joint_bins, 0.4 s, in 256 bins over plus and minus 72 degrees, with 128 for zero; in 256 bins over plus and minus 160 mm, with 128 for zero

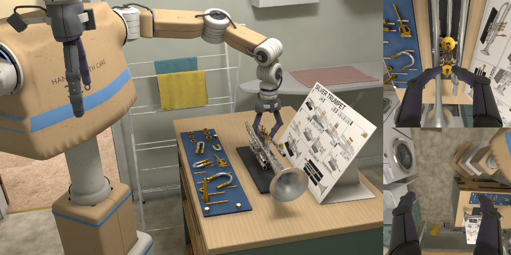R joints 163 27 -124 105 -84 61 27, 297 -258 569, 0 0 -100, -57 82 0, 126, tips 0 -74 146, 0 74 147. L joints 84 42 -111 56 -67 10 -35, 445 452 156, 0 0 -100, 79 62 0, 16, tips 0 17 145, 0 -16 145. Torso joints 717. Base. Camera 728 -716 784, -40 80 -44, 91 42 -6

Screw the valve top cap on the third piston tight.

128 128 128 128 128 128 128 255 128 128 128 128 128 128 135 126 110 132 138 137 59 2 128 127 128 128 128 129 128 128 128 128
